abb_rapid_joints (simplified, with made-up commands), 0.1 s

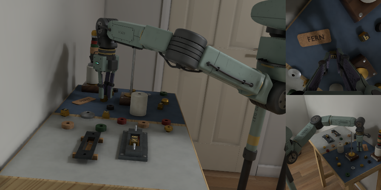R joints -1 112 94 78 68 91 -11, 674 -375 896, 0 0 -100, -91 -41 0, 17. Torso joints 573. Base. Camera 1009 644 1219, -42 -86 -28, -91 41 9
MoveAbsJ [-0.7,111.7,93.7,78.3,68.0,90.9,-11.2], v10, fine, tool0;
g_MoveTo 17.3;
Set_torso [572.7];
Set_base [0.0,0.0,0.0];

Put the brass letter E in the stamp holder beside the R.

MoveAbsJ [-1.9,112.6,90.8,77.6,67.7,94.0,-8.9], v150, fine, tool0;
g_MoveTo 9.8;
